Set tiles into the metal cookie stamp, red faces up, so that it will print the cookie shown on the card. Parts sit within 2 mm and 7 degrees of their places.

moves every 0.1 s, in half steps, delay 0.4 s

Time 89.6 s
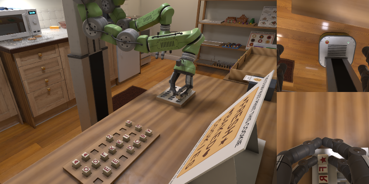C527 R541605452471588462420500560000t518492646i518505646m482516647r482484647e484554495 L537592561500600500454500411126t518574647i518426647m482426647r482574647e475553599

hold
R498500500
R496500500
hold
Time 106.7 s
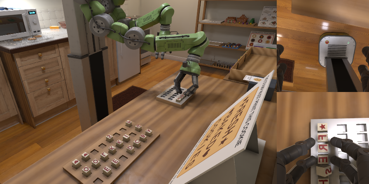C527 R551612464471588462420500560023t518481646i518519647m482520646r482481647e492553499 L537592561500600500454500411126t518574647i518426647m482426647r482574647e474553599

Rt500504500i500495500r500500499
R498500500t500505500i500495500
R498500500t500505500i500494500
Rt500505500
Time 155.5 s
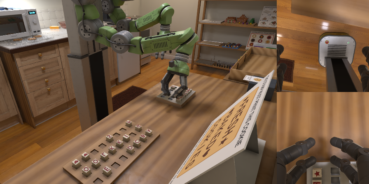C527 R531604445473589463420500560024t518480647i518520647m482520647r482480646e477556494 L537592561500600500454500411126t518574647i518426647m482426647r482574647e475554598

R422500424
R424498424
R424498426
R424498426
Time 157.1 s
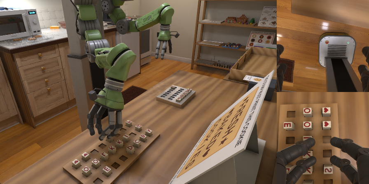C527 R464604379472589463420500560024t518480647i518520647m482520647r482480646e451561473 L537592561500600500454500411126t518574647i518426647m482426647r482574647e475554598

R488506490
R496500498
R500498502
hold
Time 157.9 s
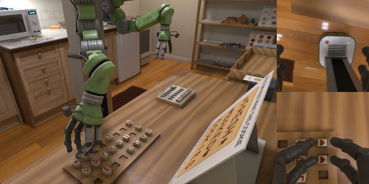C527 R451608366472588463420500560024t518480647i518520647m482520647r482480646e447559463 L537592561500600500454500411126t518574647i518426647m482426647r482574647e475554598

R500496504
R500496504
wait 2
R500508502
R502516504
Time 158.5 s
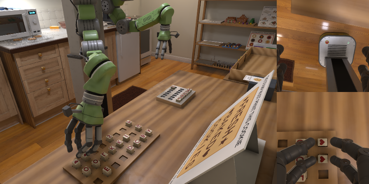C527 R451608366472588463420500560024t518480647i518520647m482520647r482480646e447559464 L537592560500600500454500411126t518574647i518426647m482426647r482574647e475554598

R502520504
R500518504t500503500i500497500m500497500r500502500
R498512502t500505500i500495500m500495500r500504500
R498506502t500505500i500495500
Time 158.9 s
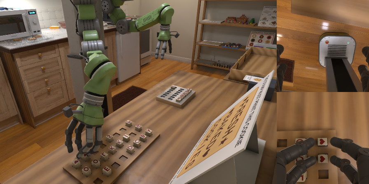C527 R451610366472588463420500560024t518480647i518520647m482520647r482480646e447560464 L537592560500600500454500411126t518574647i518426647m482426647r482574647e475554598

Rt500505500i500495500m500495500r500504500
Rt500505500i500495500m500499500r500499500
Rt500505500i500495500m500501500
Rt500505500i500495500m500501500
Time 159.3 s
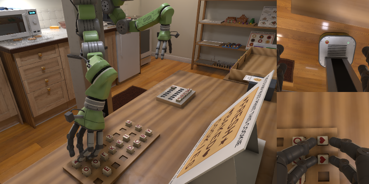C527 R452613366472588463420500560018t518484647i518517647m482517647r482482646e448561464 L537592560500600500454500411126t518574647i518426647m482426647r482574647e475554598

Rt500505500i500495500
R500498502t500505500i500495500
Rt500504500i500495500
Rt500502499i500496498m500495498r500504499
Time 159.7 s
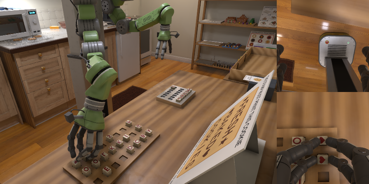C527 R452613367472588463420500560006t518490647i518512647m482517647r482481647e447561464 L537592561500600500454500411126t518574647i518426647m482426647r482574647e475554598

Rt500506497i500490495m500488496r500510497
Rt500502499i500496499m500495500r500504500
R498494502t500504498i500495498m500497499r500503499
R498488502i500494498m500496498r500504498
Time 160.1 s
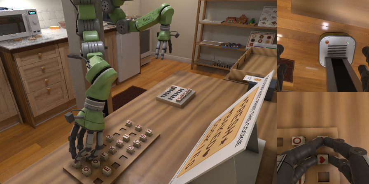C527 R452614367472588463420500560000t518494647i518508647m482517647r482481646e448561464 L537592560500600500454500411126t518574647i518426647m482426647r482574647e475554598

R500482502
R500476502
R500472502i500495498m500496499r500504499
R498476504
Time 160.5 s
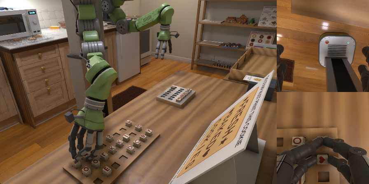C527 R452613367472588463420500560000t518494647i518507647m482515647r482482647e447561464 L537592560500600500454500411126t518574647i518426647m482426647r482574647e475554598

R498484502
hold
R500498502t500503499
hold
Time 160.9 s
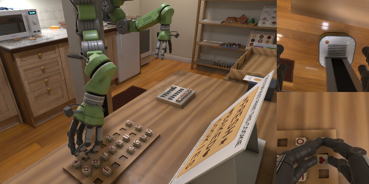C527 R452608367472588463420500560000t518494646i518507647m482515646r482482646e448560464 L537592560500600500454500411126t518574647i518426647m482426647r482574647e475554598

hold
R500496504t500503498i500496498
R502488506
R508480514
R522478528
R536480546
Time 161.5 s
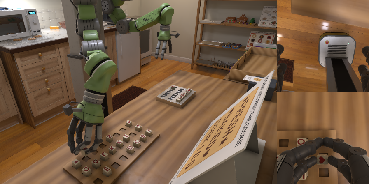C527 R452607367472588463420500560000t518494647i518507647m482515646r482482646e448559464 L537592560500600500454500411126t518574647i518426647m482426647r482574647e475554598

R552486566
R564492580
R570496586
R570498586
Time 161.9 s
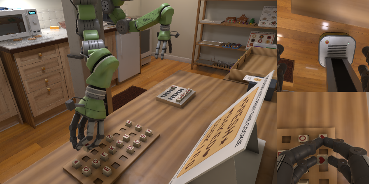C527 R454604369472588462420500560000t518494646i518507646m482515646r482482646e448559466 L537592560500600500454500411126t518574647i518426647m482426647r482574647e475554598

R570500586
R570500586t500502499
R570500586
R570500586
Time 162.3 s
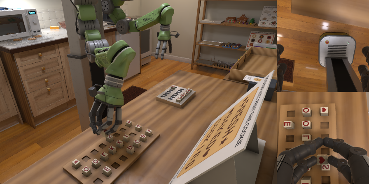C527 R467602385472588462420500560000t518494646i518507646m482515646r482482646e451562476 L537592561500600500454500411126t518574647i518426647m482426647r482574647e475554598

R570498586
R570500586
R570500586
R570500586
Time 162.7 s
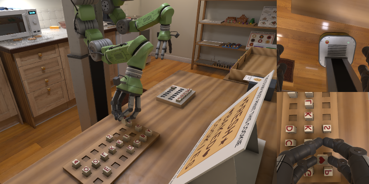C527 R483602403472588462420500560000t518494646i518507646m482515646r482482646e453563485 L537592561500600500454500411126t518574647i518426647m482426647r482574647e475554598

R570500586
R570500586
R570498586
R570498586
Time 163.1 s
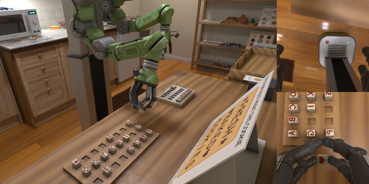C527 R499602421472588462420500560000t518494646i518507646m482515646r482482646e456562491 L537592561500600500454500411126t518574647i518426647m482426647r482574647e475554598

R570498586
R570500584
R568500584
R568498584
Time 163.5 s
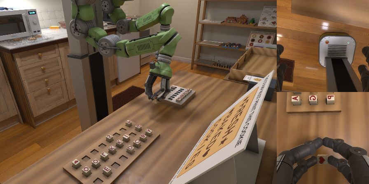C527 R514602440472588462420500560000t518494646i518507646m482515646r482482646e463560495 L537592561500600500454500411126t518574647i518426647m482426647r482574647e475554598

R568498586
R568500584
R562504576
R552506564
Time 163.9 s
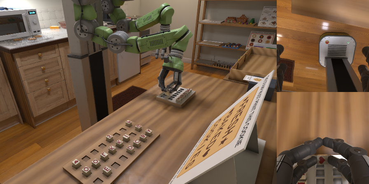C527 R530603458471588462420500560000t518494646i518507646m482515646r482482646e473557499 L537592561500600500454500411126t518574647i518426647m482426647r482574647e475554598

R538510548
R524510532
R510506516
hold
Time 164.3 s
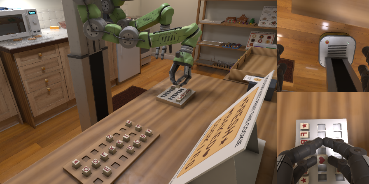C527 R545603476471588462420500560000t518494646i518507646m482515646r482482646e486552504 L537592561500600500454500411126t518574647i518426647m482426647r482574647e475554599

Ri500497499
hold
hold
Ri500497498
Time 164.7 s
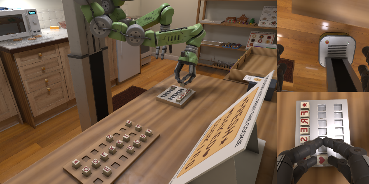C527 R552605484471588462420500560000t518494646i518507646m482515646r482482646e492551507 L537592561500600500454500411126t518574647i518426647m482426647r482574647e475554599

R498500498
R496500496
hold
hold
hold
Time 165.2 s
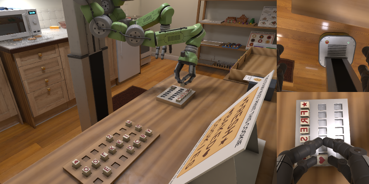C527 R552605483472588463420500560000t518494646i518507646m482515646r482482646e492551507 L537592561500600500454500411126t518574647i518426647m482426647r482574647e475554598

R498504500
R498510502
R498514502
R496516500
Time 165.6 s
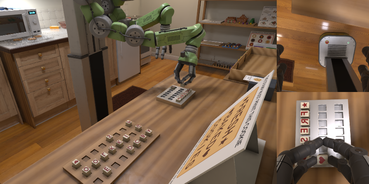C527 R551605483472588463420500560000t518494646i518507646m482515646r482482646e492551507 L537592561500600500454500411126t518574647i518426647m482426647r482574647e475554599

R496516500
R496516500
R498512500
R498510500
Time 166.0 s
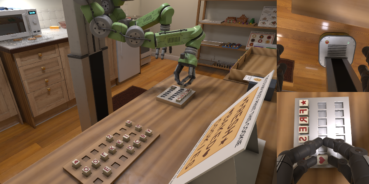C527 R552608483472588463420500560000t518494646i518507646m482515646r482482646e492552507 L537592561500600500454500411126t518574647i518426647m482426647r482574647e475554598

hold
hold
hold
hold
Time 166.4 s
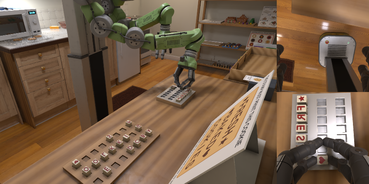C527 R551611483472588463420500560000t518494646i518507646m482515646r482482646e492554507 L537592561500600500454500411126t518574647i518426647m482426647r482574647e475554599

Rt500499499i500500499m500498499r500503499
Rt500491500i500508501m500502500r500501500
Rt500485500i500514501m500504500r500498500
Ri500514501m500504500
Ri500509500m500503500
Ri500503500
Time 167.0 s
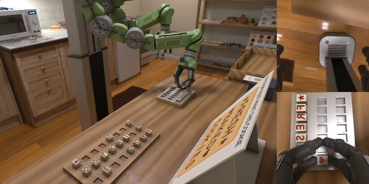C527 R551612483472588463420500560000t518494646i518507646m482515646r482482646e492555507 L537592561500600500454500411126t518574647i518426647m482426647r482574647e475554599

hold
hold
R498490500t500501500i500497499m500496499r500503499
R496480498t500505499i500491497m500491497r500508498
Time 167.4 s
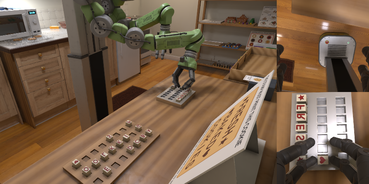C527 R551612483472588463420500560025t518479646i518520647m482519646r482481646e492555507 L537592561500600500454500411126t518574647i518426647m482426647r482574647e475554598

R494472494t500500501i500498499m500499499r500501500
R490470486t500500501i500502501m500504501r500497501
R480474468t500498501m500506502
R468484448
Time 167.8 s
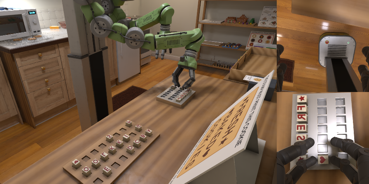C527 R552610483472588463420500560024t518479646i518520646m482519646r482482646e492554507 L537592561500600500454500411126t518574647i518426647m482426647r482574647e475554598

R456490428
R448496414
R444500406
R444500406
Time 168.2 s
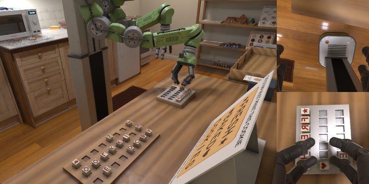C527 R549605478472589463420500560024t518480647i518519646m482520646r482481646e489553506 L537592561500600500454500411126t518574647i518426647m482426647r482574647e475554598

R446498408
R446498408
R446498408
R444500408
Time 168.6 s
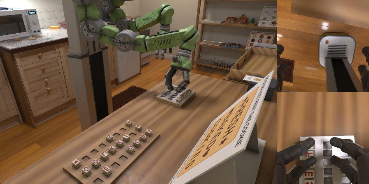C527 R537604459472589463420500560024t518480647i518520647m482520647r482480646e481556499 L537592561500600500454500411126t518574647i518426647m482426647r482574647e475554598

R444500408
R444500408
R446498408
R446498408
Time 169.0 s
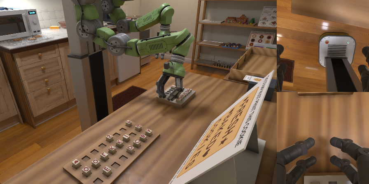C527 R526604439472589463420500560024t518480647i518520647m482520647r482480646e473559492 L537592561500600500454500411126t518574647i518426647m482426647r482574647e475554598

R446498408
R446498410
R446496410
R446498410
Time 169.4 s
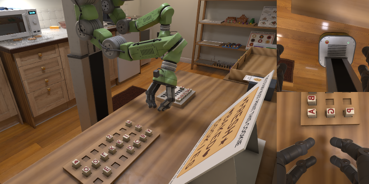C527 R514604419472589463420500560024t518480647i518520647m482520647r482480646e468560486 L537592561500600500454500411126t518574647i518426647m482426647r482574647e475554598

R446498408
R448498412
R452506420
R460512430
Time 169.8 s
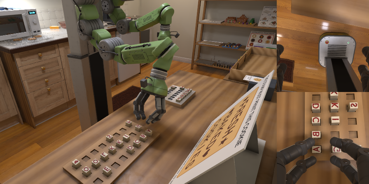C527 R502604399472589463420500560024t518480647i518520647m482520647r482480646e466560477 L537592561500600500454500411126t518574647i518426647m482426647r482574647e475554598

R470514448
R480514468
R490508486
hold
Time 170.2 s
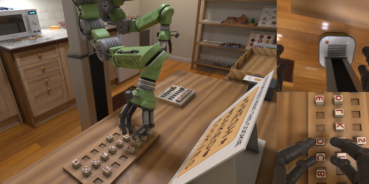C527 R490606380472589463420499560024t518480647i518520647m482520647r482480646e464558467 L537592561500600500454500411126t518574647i518426647m482426647r482574647e475554598

hold
hold
hold
hold
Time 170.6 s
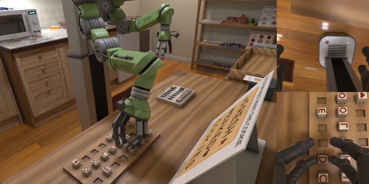C527 R487608373472589463420500560024t518480647i518520647m482520647r482480646e463557462 L537592560500600500454500411126t518574647i518426647m482426647r482574647e475554598

R500498504
hold
R500496504
hold
hold
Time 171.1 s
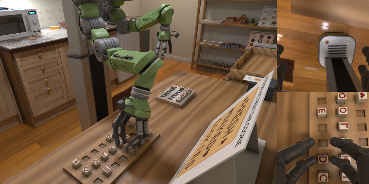C527 R487608373472588463420500560024t518480647i518520647m482520647r482480646e463557462 L537592560500600500454500411126t518574647i518426647m482426647r482574647e475554598

hold
R500508502
R500518504
R500520504
R498518504t500503500i500497500m500497500r500502500
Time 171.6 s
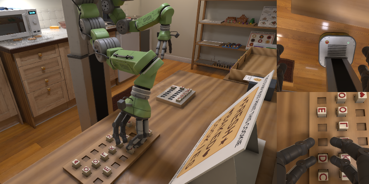C527 R487608374472588463420500560024t518480647i518520647m482520647r482480646e463557462 L537592561500600500454500411126t518574647i518426647m482426647r482574647e475554598

R498512502t500505500i500495500m500495500r500504500
R498508502t500505500m500495500
Rt500505500i500495500m500495500r500504500
Rt500505500i500495500m500499500r500499500
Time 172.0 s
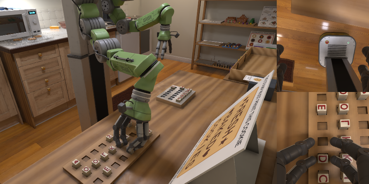C527 R487611374472588463420500560024t518480647i518520647m482520647r482480646e463558462 L537592560500600500454500411126t518574647i518426647m482426647r482574647e475554598

Rt500505500i500495500m500500499r500499500
Rt500505500i500495500
R500498502t500505500i500495500
Rt500505500i500495500
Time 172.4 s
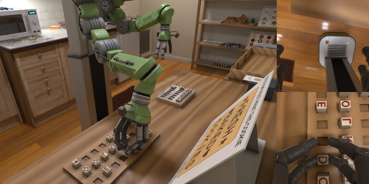C527 R487614374472588463420500560014t518485647i518515647m482517647r482483647e463558462 L537592561500600500454500411126t518574647i518426647m482426647r482574647e475554598

Rt500505500i500495500m500501501
Rt500502499i500497498m500497499r500504499
Rt500506497i500490496m500489497r500512497
Rt500504498i500494497m500493498r500508498
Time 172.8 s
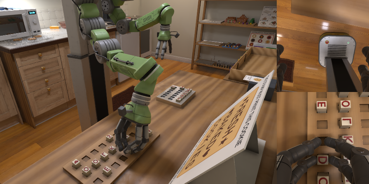C527 R487614374472588463420500560002t518491647i518510647m482517646r482482647e463558462 L537592560500600500454500411126t518574647i518426647m482426647r482574647e475554598

R498494502
R498490502r500506498
R498482502
R500476504
